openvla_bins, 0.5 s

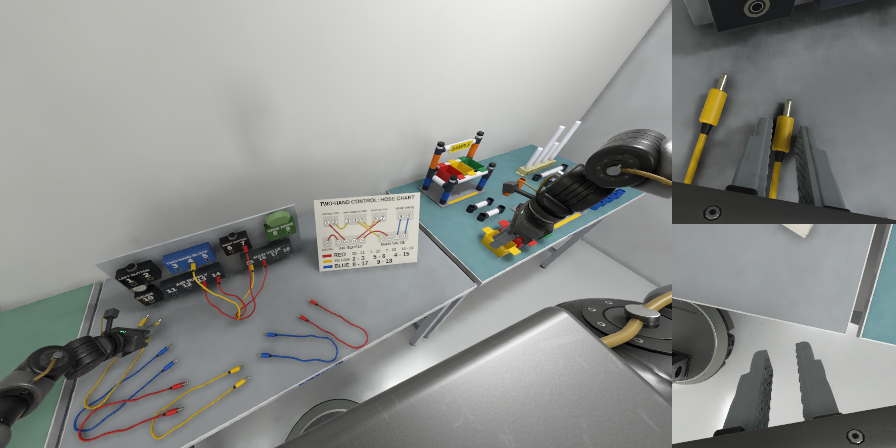R 441 46 611, -19 56 80, 64 -55 54, 20. L -625 354 764, 6 11 99, 100 6 -7, 20. Base. Head -21 46. Camera 812, 0 -70 -72

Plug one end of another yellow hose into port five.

128 128 128 128 128 128 47 128 128 130 128 128 128 45 128 128 128 128 128
